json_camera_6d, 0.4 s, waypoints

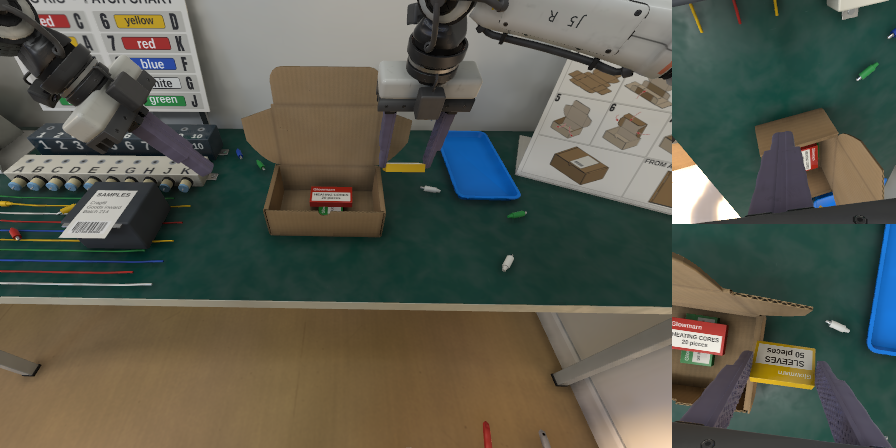R 124 -117 516, 1 50 86, 100 1 -2, 68. L -226 -97 489, 51 46 73, 3 -85 52, 0. Base. Head -3 49. Camera 1242, 0 -66 -75
{"right": {"position": [0.124, -0.117, 0.516], "rotation": [0.021, -0.865, 0.502, 1.000, 0.012, -0.021], "gripper": 0.068}, "left": {"position": [-0.226, -0.097, 0.489], "rotation": [-0.862, 0.243, 0.444, 0.027, -0.855, 0.518], "gripper": 0.000}, "base": [0.000, 0.000, 0.000], "head": [-0.051, 0.849]}

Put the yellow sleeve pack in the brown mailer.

{"right": {"position": [0.015, -0.104, 0.528], "rotation": [0.013, -0.998, 0.068, 1.000, 0.012, -0.016], "gripper": 0.063}, "left": {"position": [-0.227, -0.097, 0.489], "rotation": [-0.862, 0.243, 0.444, 0.026, -0.855, 0.518], "gripper": 0.000}, "base": [0.000, 0.000, 0.000], "head": [-0.051, 0.849]}
